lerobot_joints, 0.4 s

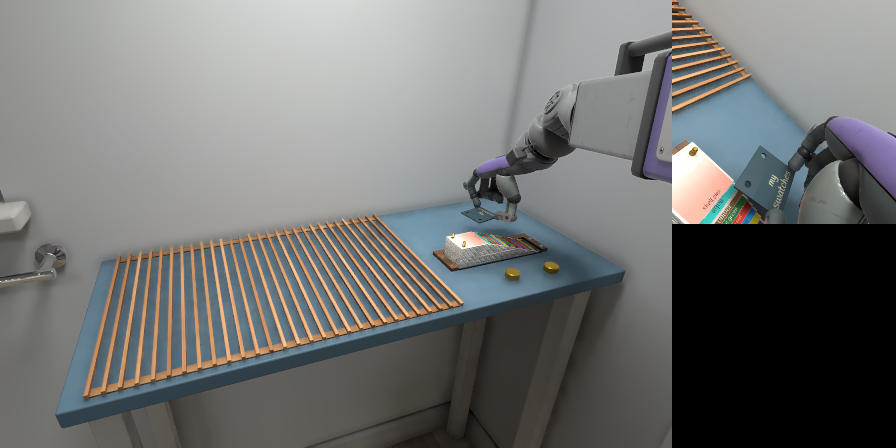R joints 29 79 156 27 -51 -49, 704 -276 65, 0 0 -100, 99 13 0, 20, tips 17 20 105, 17 75 105, 7 35 82, -9 30 75, -18 31 67. Torso joints 692. Base. Camera 147 208 396, 84 -29 -45, -33 -94 -1
{"j1.pos": 29.2, "j2.pos": 78.6, "j3.pos": 156.4, "j4.pos": 27.4, "j5.pos": -50.7, "j6.pos": -48.8, "grip.pos": 21, "thumb_x.pos": 17.1, "thumb_y.pos": 20.5, "thumb_z.pos": 105.4, "index_x.pos": 16.9, "index_y.pos": 75.0, "index_z.pos": 104.9, "middle_x.pos": 6.6, "middle_y.pos": 35.0, "middle_z.pos": 82.3, "ring_x.pos": -8.6, "ring_y.pos": 30.1, "ring_z.pos": 74.6, "little_x.pos": -18.0, "little_y.pos": 31.2, "little_z.pos": 67.0, "t1.pos": 692.3, "forward.pos": 0.0, "left.pos": 0.0, "turn_left.pos": 0.0}

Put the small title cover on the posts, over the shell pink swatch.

{"j1.pos": 26.5, "j2.pos": 77.7, "j3.pos": 94.2, "j4.pos": 21.9, "j5.pos": -45.7, "j6.pos": -37.6, "grip.pos": 19, "thumb_x.pos": 16.9, "thumb_y.pos": 21.5, "thumb_z.pos": 105.1, "index_x.pos": 17.0, "index_y.pos": 73.4, "index_z.pos": 104.6, "middle_x.pos": 6.6, "middle_y.pos": 34.8, "middle_z.pos": 82.8, "ring_x.pos": -8.8, "ring_y.pos": 30.0, "ring_z.pos": 73.5, "little_x.pos": -17.4, "little_y.pos": 31.4, "little_z.pos": 67.8, "t1.pos": 692.3, "forward.pos": -0.2, "left.pos": 0.0, "turn_left.pos": 0.0}
